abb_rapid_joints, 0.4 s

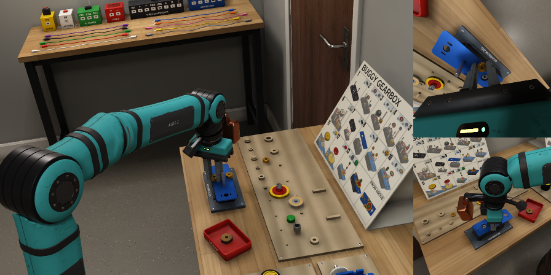R joints 10 1 106 0 72 -5, 652 -100 63, 0 0 -100, 9 100 0, 20. Camera -428 -597 928, 77 36 -53, 37 -93 -10
MoveAbsJ [9.6,1.4,106.4,0.1,71.8,-4.8], vmax, fine, tool0;
g_MoveTo 19.7;

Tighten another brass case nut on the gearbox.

MoveAbsJ [9.6,1.4,106.4,0.0,71.8,51.7], vmax, fine, tool0;
g_MoveTo 0.0;
